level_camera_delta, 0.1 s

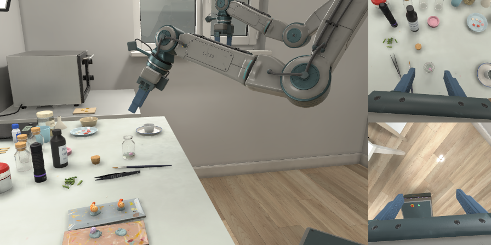R 184 83 1494, 0 100 0, 55 0 84, 110. L -136 203 864, -49 87 5, 11 0 99, 60. Camera 1108, 0 28 96, 100 0 0

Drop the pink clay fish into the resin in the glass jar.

R499500500500500500500 L508480499500500500500
